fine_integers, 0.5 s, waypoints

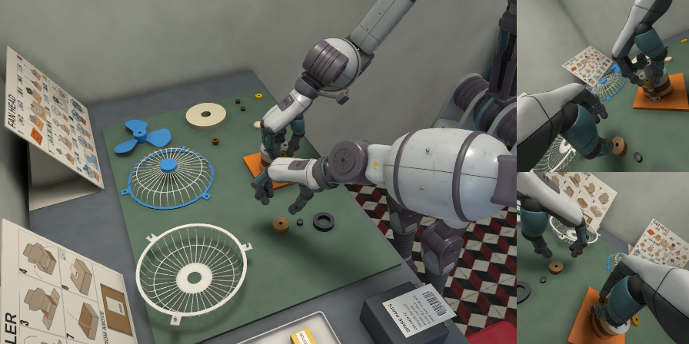R 557 -76 107, -1 2 -100, 100 -8 -1, 5, tips 21 38 153, 24 74 154, 9 54 86. L 632 72 103, 14 -15 -98, -65 73 -21, 44, tips 21 -26 153, 34 -90 154, 9 -90 154. Base. Camera 943 701 844, -28 -68 -68, -92 40 -2
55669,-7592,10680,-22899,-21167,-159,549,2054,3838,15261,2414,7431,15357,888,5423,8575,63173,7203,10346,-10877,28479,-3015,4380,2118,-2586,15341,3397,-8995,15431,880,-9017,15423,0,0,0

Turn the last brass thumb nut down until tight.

55631,-7540,10719,-25295,-18468,-93,704,2080,3675,15272,2492,7518,15387,891,5419,8655,63206,7208,10328,-10880,28480,-3017,4371,2109,-2588,15345,3399,-8992,15433,876,-9007,15422,2,7,-4
